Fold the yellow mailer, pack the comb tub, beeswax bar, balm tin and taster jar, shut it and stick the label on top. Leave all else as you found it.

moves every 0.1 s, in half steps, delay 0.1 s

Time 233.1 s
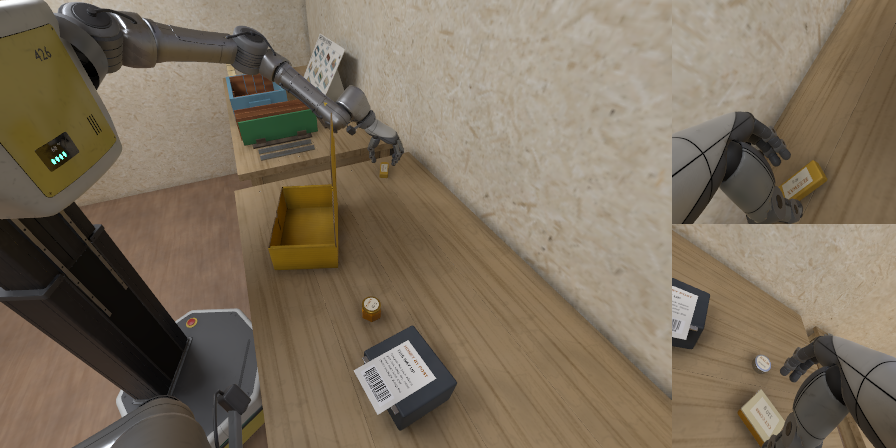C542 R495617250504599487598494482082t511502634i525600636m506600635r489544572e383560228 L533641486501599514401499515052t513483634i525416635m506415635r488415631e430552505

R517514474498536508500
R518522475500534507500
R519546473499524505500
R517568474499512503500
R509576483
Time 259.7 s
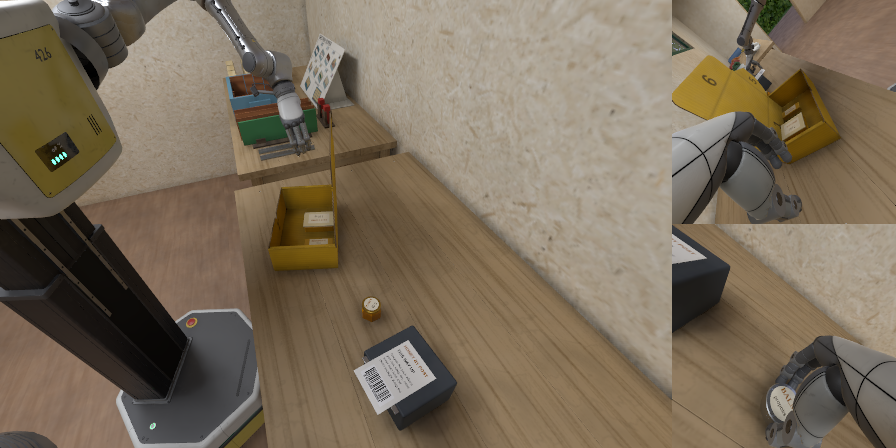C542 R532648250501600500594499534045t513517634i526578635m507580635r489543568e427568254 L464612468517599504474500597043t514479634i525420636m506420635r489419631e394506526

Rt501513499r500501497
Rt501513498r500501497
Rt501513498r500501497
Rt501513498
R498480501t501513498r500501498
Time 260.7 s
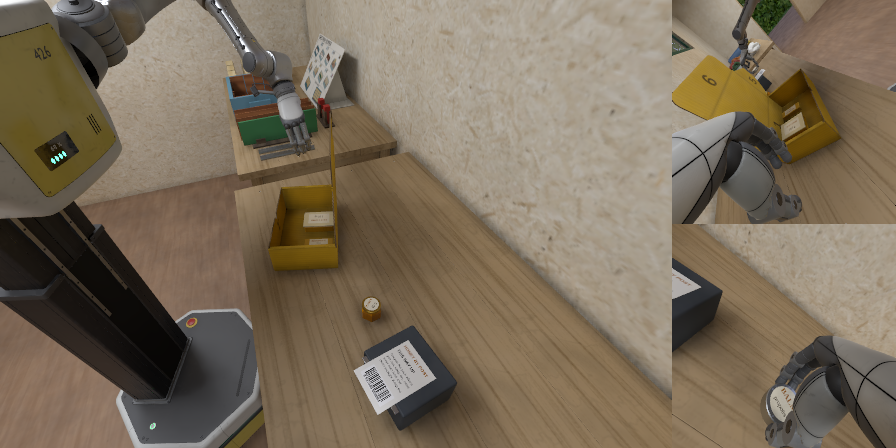C542 R532634250501600500594499534045t513517634i525577635m507579635r489547560e424560247 L464612468517599504474500597043t514479634i525420636m506420635r489419631e394506526

R469426546501490502500t501513498
R454462572502484499500t501513498
R445488587502480499500t501513498e471492478
R441498592501480502500t501513498e476494484
R441500592501480502500t501513498e481498488
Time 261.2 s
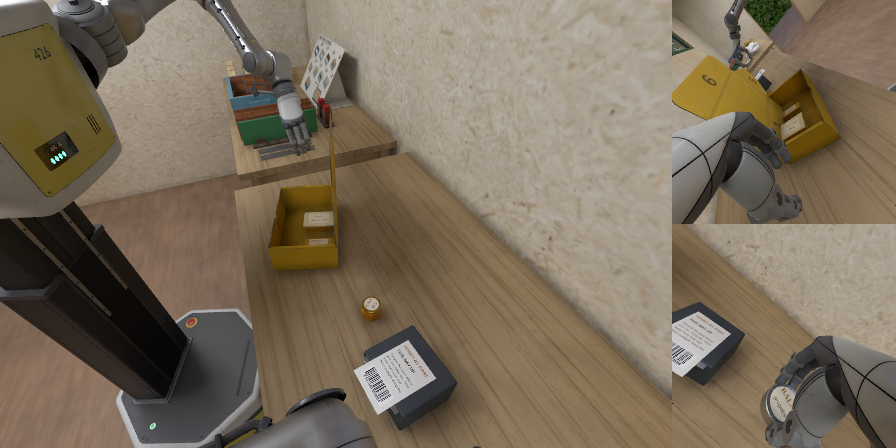C542 R523618264501600500590499544045t513517634i525577635m507579635r489547560e415551238 L464612468517599504474500597043t514479634i525420636m506420635r489419631e394506526

R441502592503478501500t500513498e486502492
R441500592503478501500t500513499
R441500592501478502500t500513499
R442500593501480502500t500513498
R442502593501480502500t500513498
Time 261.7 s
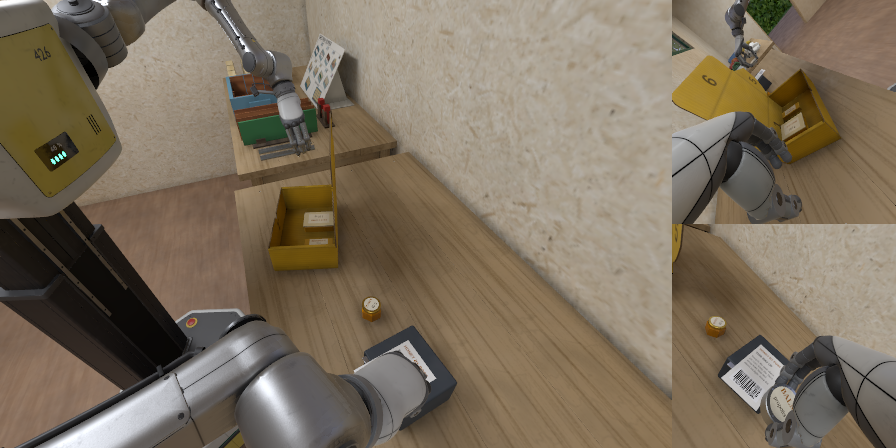C542 R507618289501600500579500561045t513517634i525577635m507579635r489547560e410551235 L464612468517599504474500597043t514479634i525420636m506420635r489419631e394506526

R441500592503480501500t500513498
R442498591503480501500t500513498
R441498589500478500500t500513498
R441500589500478500500t500513498i500495499
R442500591501480502500t500513498
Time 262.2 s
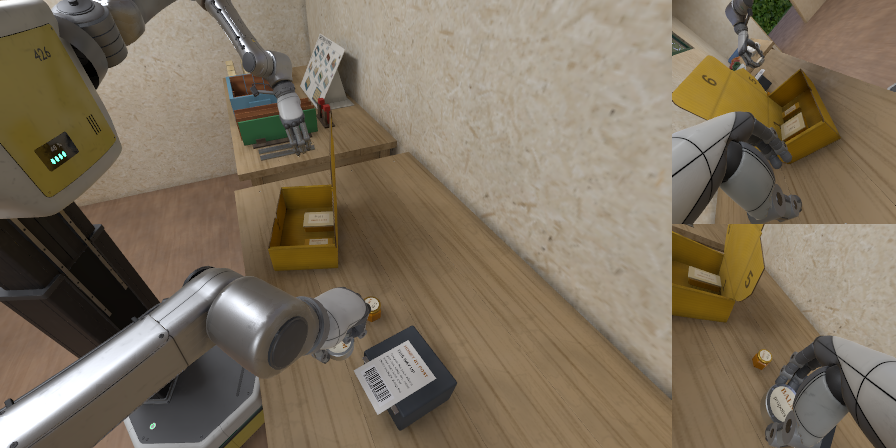C542 R490618316501600500565500576045t513517634i525577635m507579635r489547560e410557237 L464612468517599504474500597043t514479634i525420636m506420635r489419631e394506526

R442498591501480502500t500513498
R445498591503480501500t500513498
R449500594503480501500t500513498
R457498596500480500500t500513498
R468498598500480500500t500512498
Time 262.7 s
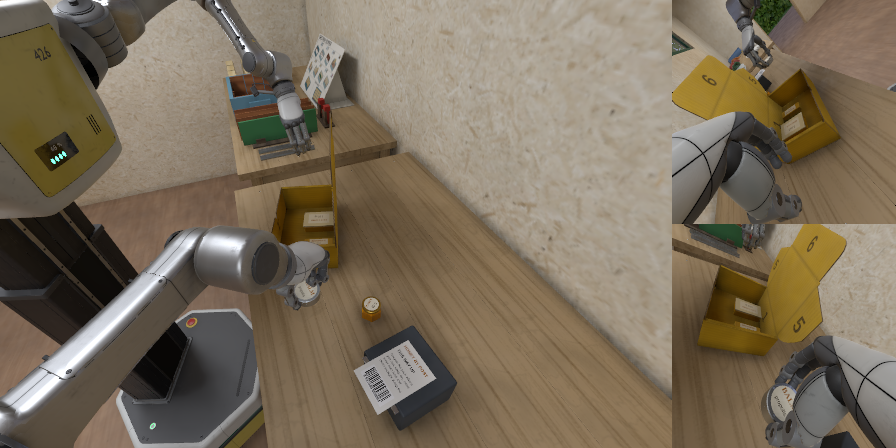C542 R477618339500600501551499586044t513518634i526577635m507579635r489547560e416565243 L464612469517599504474500597043t514479634i525420636m506420635r489419631e394506526

R476500603501480502500t500512498
R478500604501480502500t500512498
R477498602500480500500t500513498
R477498602502480499500t500513498
R477498602502480499500t500512498
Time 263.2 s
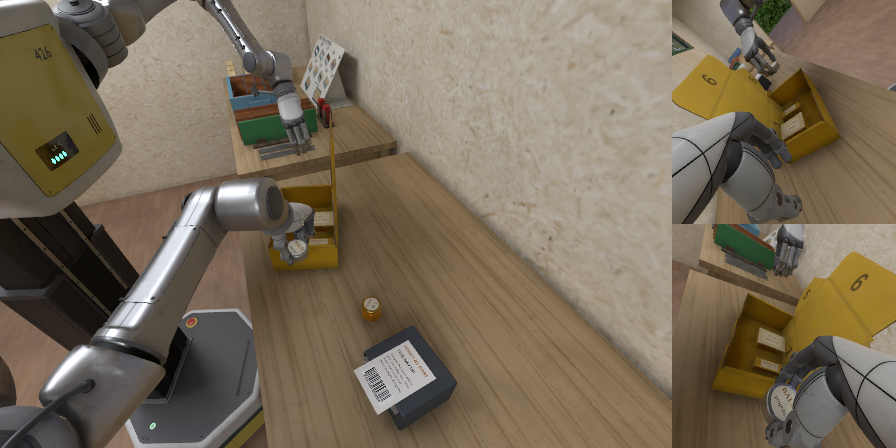C542 R470619367500600500534500594044t513518634i526577635m507579635r489547560e430574261 L464613469517599504474500597043t514479634i525420636m506420635r489419631e394506526

R477498602502480499500t500512498
R477498602502480499500t500512499
R479498601502480499500t500513499m500493499
R478498599502480499500t500513499
R476498600500480500500t500513498
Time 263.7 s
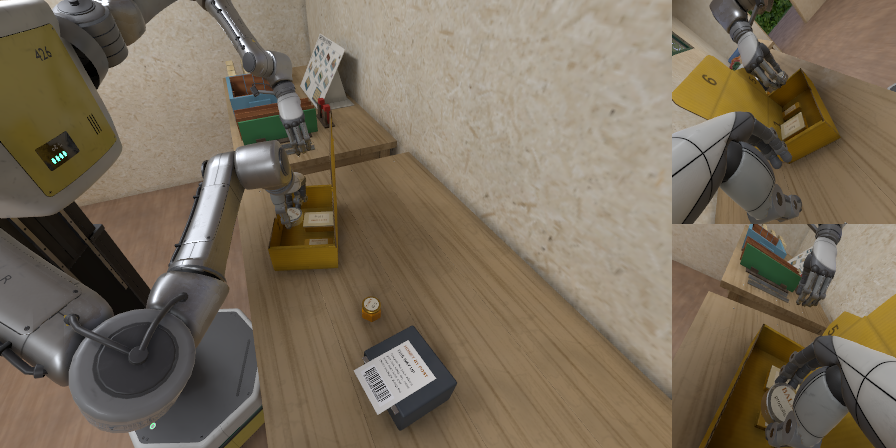C542 R464619396500600500515500599044t513518634i526577635m507579635r489547560e443578285 L464613469517599504474500597043t514479634i525420636m506420635r489419631e394506526

R478512592500482500500t500512498
R483536580503484501500t500512498
R488566554503488501500t500512498
R493588520t500513498
R496594500t500513498
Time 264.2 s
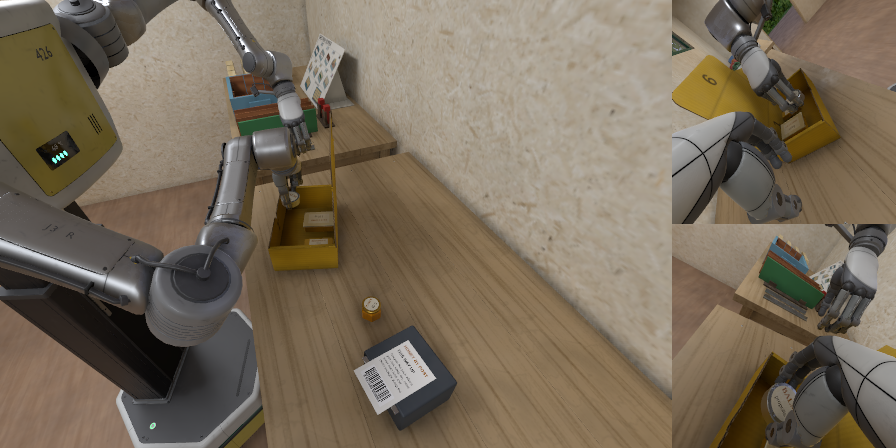C542 R460627420499600500499500600044t513518634i526577635m507579636r489547560e448580308 L464613469517599504474500597043t514479634i525420636m506420635r489419631e394506526

R497582495t500512498
R499562494t500512498
R498542497t500512498
R499524498t500512498
R499508498t500512498
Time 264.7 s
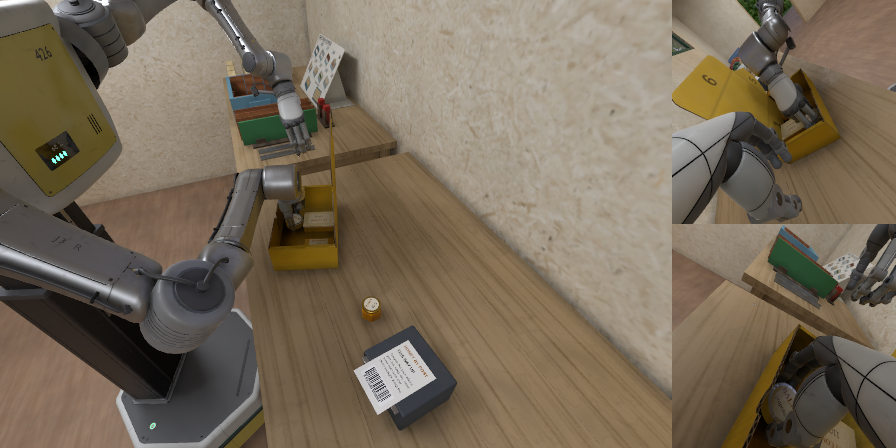C542 R459647420499600500499500600044t513518634i526577635m507579636r489547560e441589310 L464612469517599504474500597043t514479634i525420636m506420635r489419631e394506526

Rt500512498
Rt500511499
Rt500511499
Rt500511499
Rt500511498
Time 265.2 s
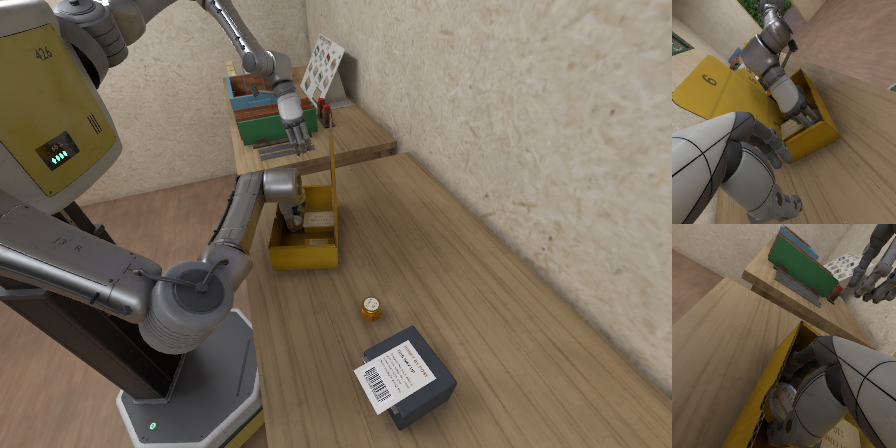C542 R459648420499600501499499600042t513519634i526577635m507579636r489547560e441590310 L464613469517599504474500597043t514479634i525420636m506420635r489419631e394506526

R498500497t500511498
Rt500511498
Rt500511499
R498500497t500511499m500493498
Rt500511499
Rt500508499i499497499m500495498
Rt500503500i500499500m500498500
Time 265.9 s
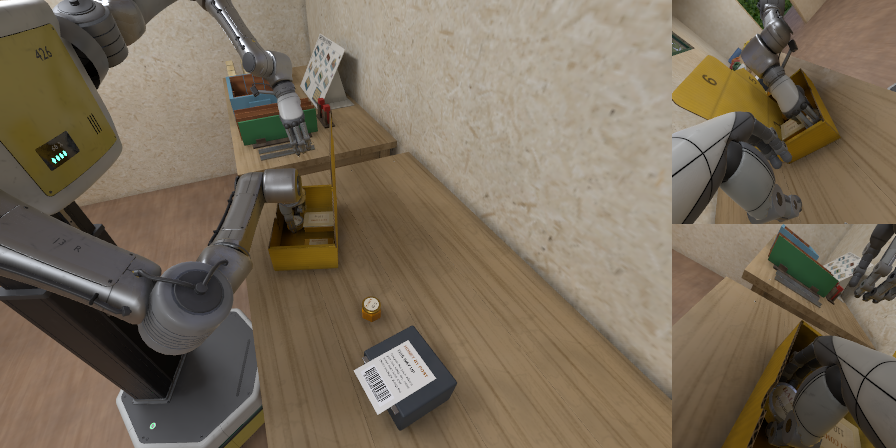C542 R460648420499600501499499600043t513519634i526577635m507579636r489547560e441590309 L464612469517599504474500597043t514479634i525420636m506420635r489419631e394506526

Rt500499500i500501500m500500501
Rm500501500
Ri500501500
Rt500500499i500501500m500502500
Rt500498500i500503500m500504501
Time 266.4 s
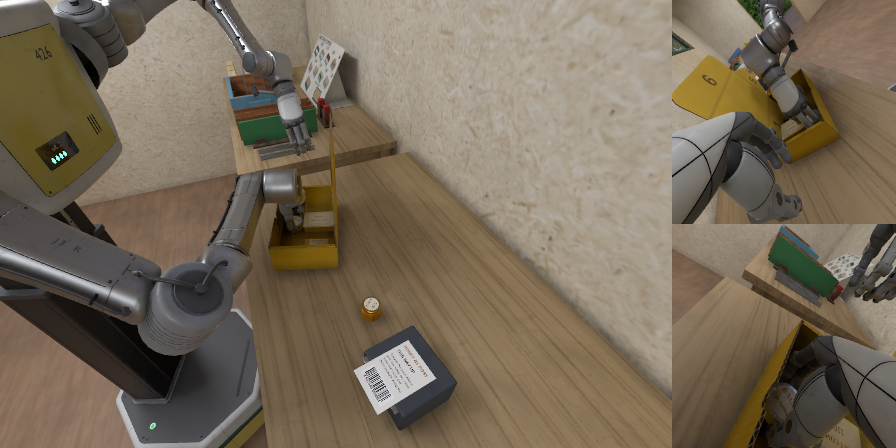C542 R459648420499600500499499600046t513517634i526578635m507580635r489547560e441590309 L464612469517599504474500597043t514479634i525420636m506420635r489419631e394506526

Rt499494500i500509500m500510500r500499503
Rt498491500i500512500m500515500r500497506
Rt499494500m500514500r500497507
Rt500499500m500510500r500498506
Rt500502500r500500505
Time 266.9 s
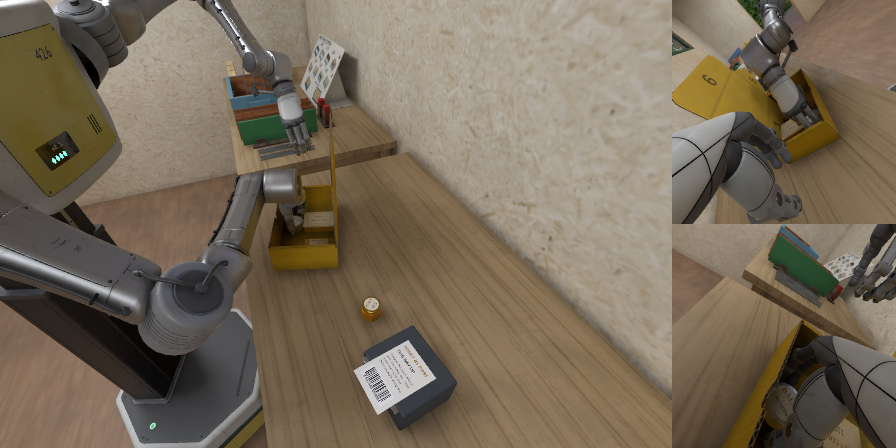C542 R460648420499600500499500600067t512508634i526590635m507594635r489544567e441590309 L464613469517599504474500597043t514479634i525420636m506420635r489419631e394506526

R496490498t500501500i499502500m500504500r500500503
R496452498m500502500
R495412499t500499500m500497500
R494392494m500495500e535450488
R495394484m500495500e536446483
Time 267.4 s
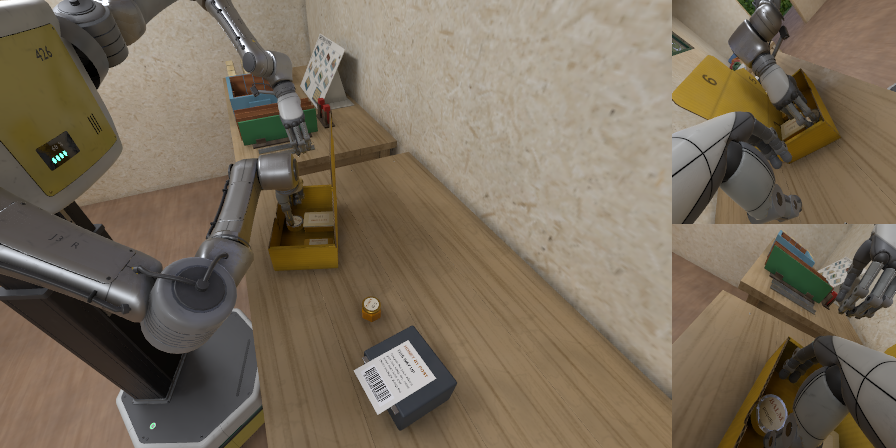C542 R459633419500600501499499600068t512509634i525592635m507596635r489543571e445584307 L464612469517599504474500597043t514479634i525420636m506420635r489419631e394506526

R503408458501500497500
R510428431
R515458409501500497500
R519482395500500496500
R520496390498500497500
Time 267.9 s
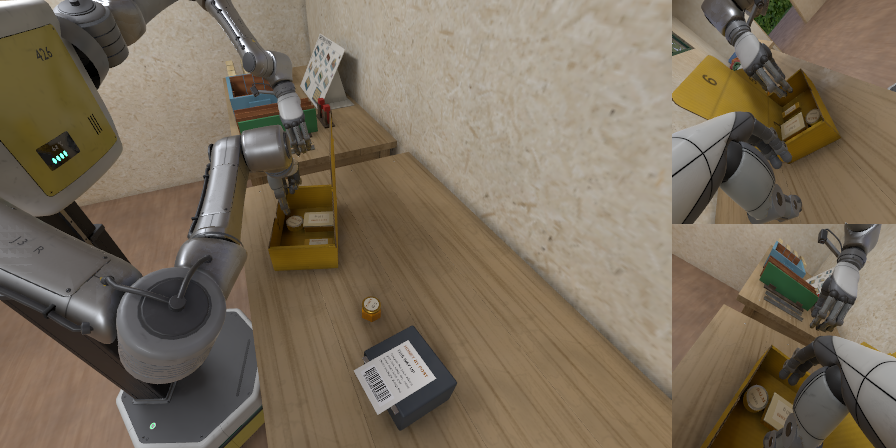C542 R461617403503600501499499600067t512509634i525592635m507593635r489543571e448575294 L464612469517599504474500597043t514479634i525420636m506420635r489419631e394506526

R521500392498500497500
R520502393500500496500
R520500393500500496500
R521500392500500496500
R521500392500500496500
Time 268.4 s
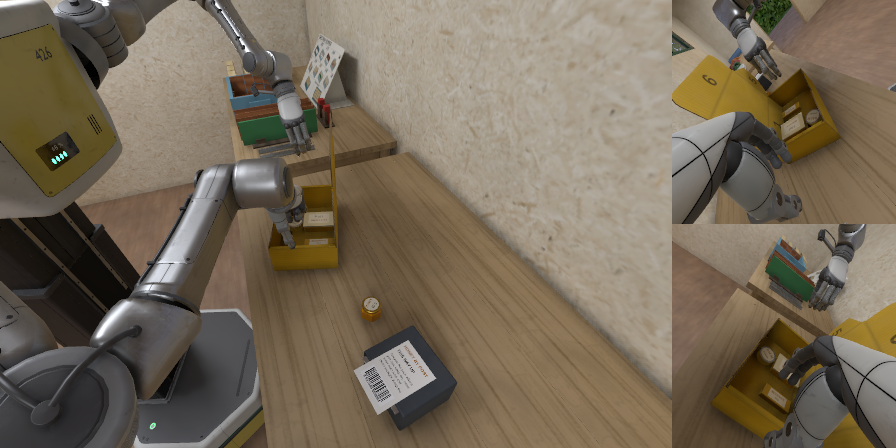C542 R468617374507600501499499600067t512509634i525592635m507593635r489543571e439568268 L464612469517599504474500597043t514479634i525420636m506420635r489419631e394506526

R520500393498500497500
R523500395498500497500
R536500401500500496500
R553500410499500494500
R573500431499500494500
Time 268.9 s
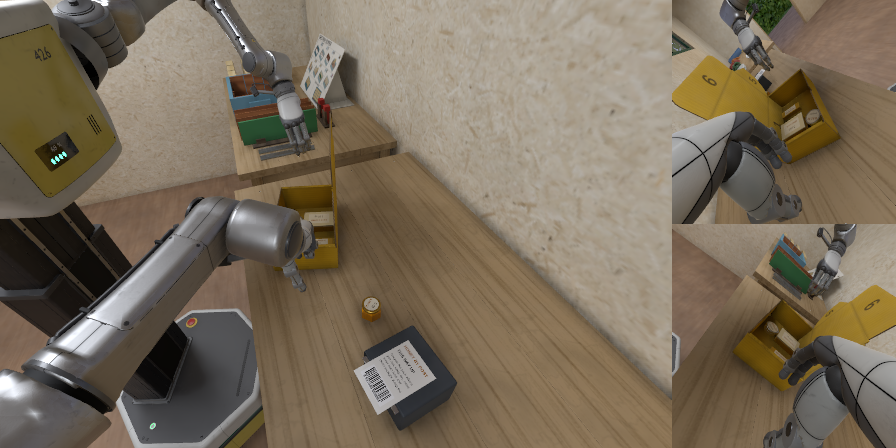C542 R477617346512599501499499600067t512509634i525592635m507593635r489543571e427557248 L464612469517599504474500597043t514479634i525420636m506420635r489419631e394506526

R590500451500500496500
R600498468500500496500
R600496484499500494500
R586496511499500494500
R564502534499500494500
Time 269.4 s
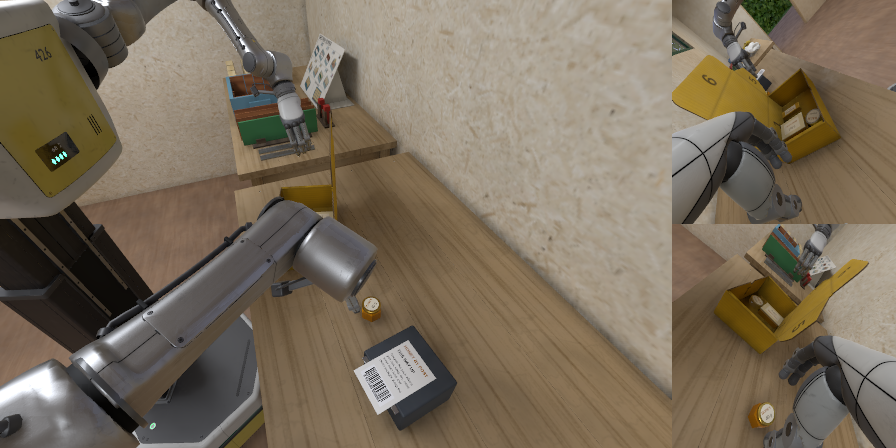C542 R502617337516599501498499600067t512509634i525592635m507593635r489543571e432553251 L464613469517599504474500597043t514479634i525420636m506420635r489419631e394506526

R535536535
R508574525e512540535
R496588512
R494576501
R495546499
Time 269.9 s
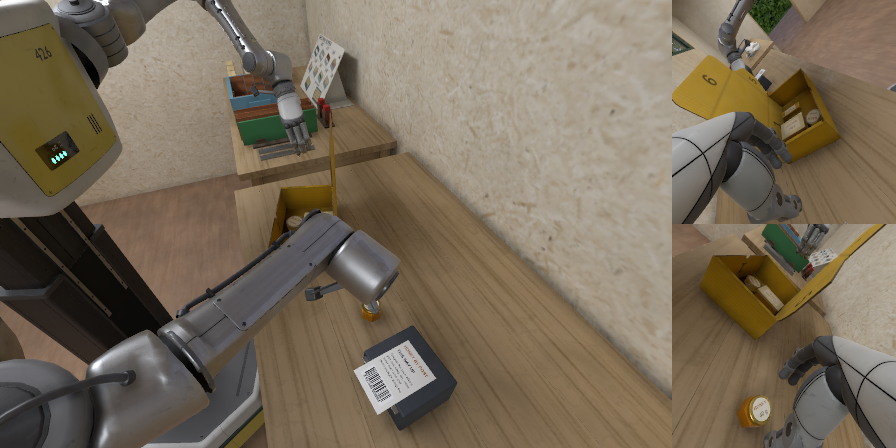C542 R509634343518598501498499600067t512509634i525592635m507593635r489543571e438563263 L464612469517599504474500597043t514479634i525420636m506420635r489419631e394506526

hold
hold
hold
hold
hold
R499528498
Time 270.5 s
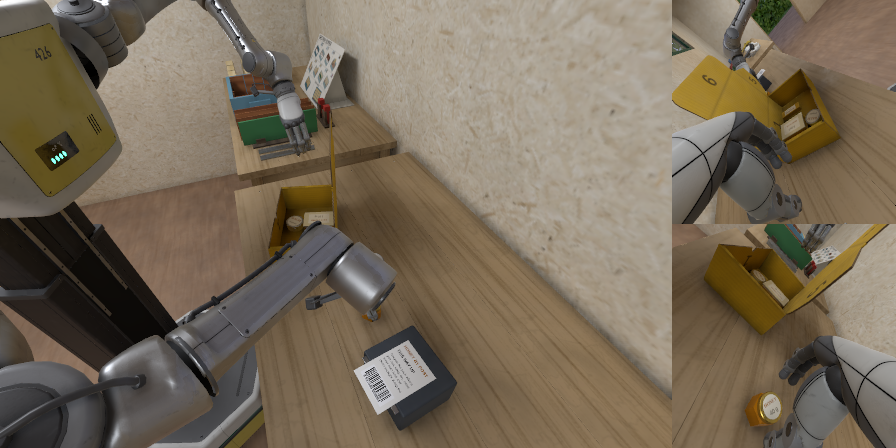C542 R509636343518598501498499600067t512509634i525592635m507593635r489543571e438564263 L464612469517599504474500597043t514479634i525420636m506420635r489419631e394506526

R499554498
R498554497
R498538497
R497518499
hold
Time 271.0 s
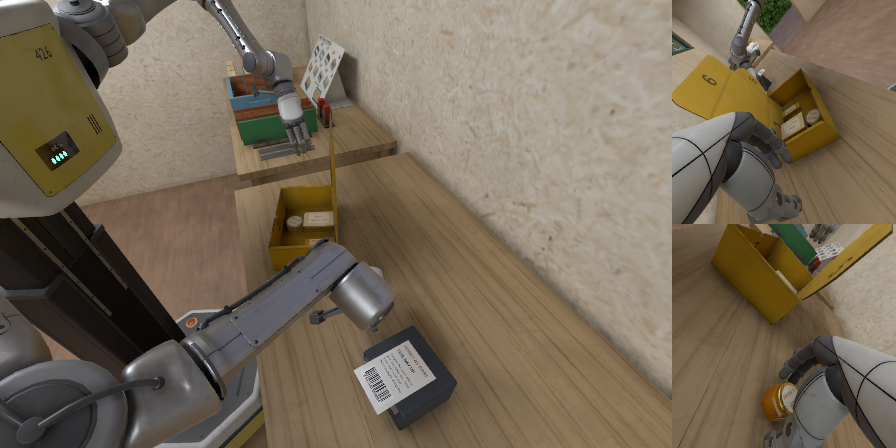C542 R509647343518598501498499600067t512509634i525592635m507593635r489543571e437570266 L464613469517599504474500597043t514479634i525420636m506420635r489419631e394506526

hold
Rt500502500i500498500m500498500
Rt501505500i500495500m500495500
Rt501505500i500495500
Rt501505500i500495500m500495500
Rt501504500i500495500m500495500
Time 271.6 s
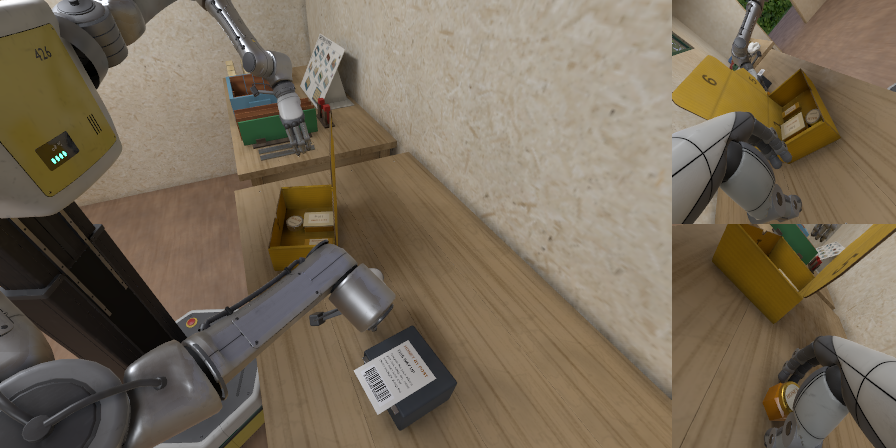C542 R509648343518598501498499600059t512513634i525588635m507589635r489543571e437570267 L464612469517599504474500597043t514479634i525420636m506420635r489419631e394506526

Rt501504500i500495500m500495500
Rt501504500i500495500m500495500
Rt501504500i500495500m500495500
Rt501504500i500496500m500495500
Ri500496500m500495500
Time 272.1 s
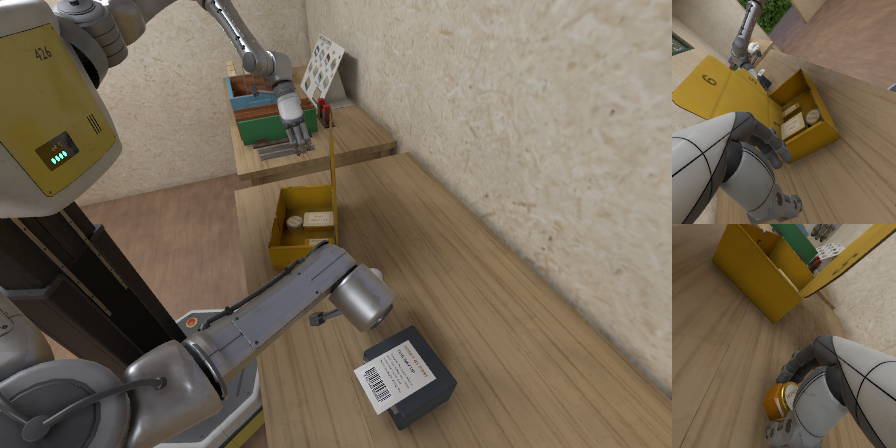C542 R509647343518598501498499600045t513519634i525580635m507581635r489543571e437570267 L464612469517599504474500597043t514479634i525420636m506420635r489419631e394506526

Rt501503500i500496500m500495500
Rt500499500i501496500m500501500
Ri501496500
Rt500499500i500496500
Ri500498500
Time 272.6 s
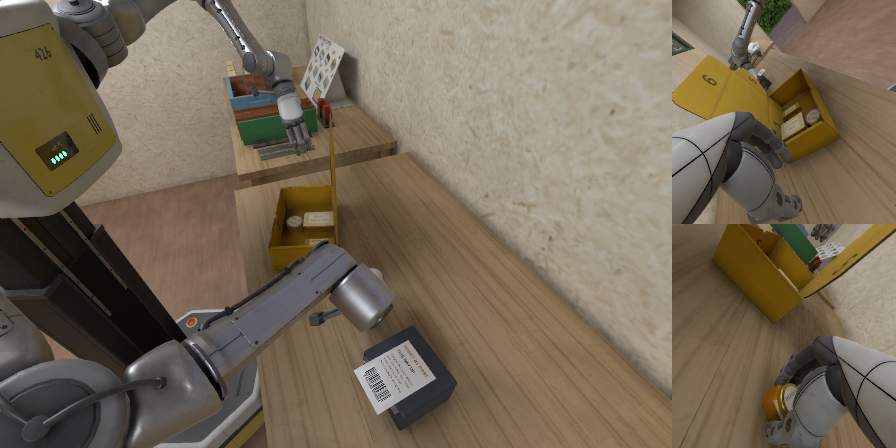C542 R509647343518598501498499600041t513520634i526574635m507579635r489543571e437570267 L464612469517599504474500597043t514479634i525420636m506420635r489419631e394506526

Rt500505500i499499500m500497500
Rt501510499i499498499m500495499r500500498
Rt501513498i499496498m500494498r500500497
Rt500508499i500496499m500497499r500500497
Rt500508499i500495499m500496499r500500497
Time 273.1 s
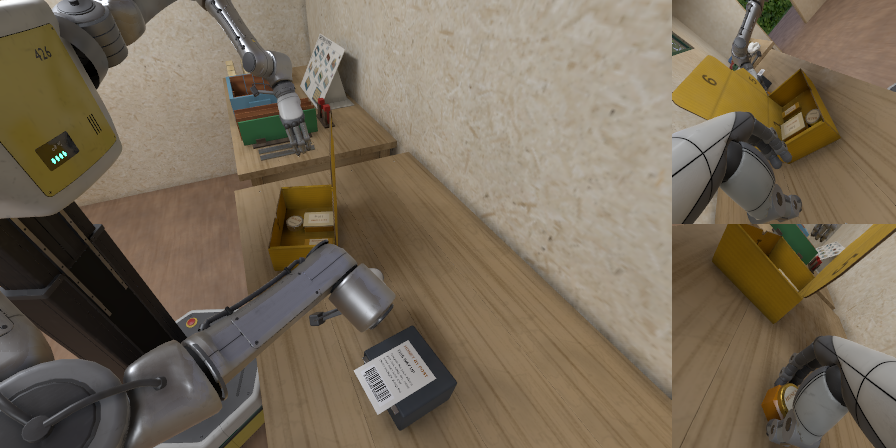C542 R509647343518598501498499600037t514522634i525574635m507578635r489544569e437570267 L464612469517599504474500597043t514479634i525420636m506420635r489419631e394506526

Rt500508499r500500497
Rt500508499r500500497
Rt500508499r500501497
R497494499t500508499r500501497
R497468499t500508499
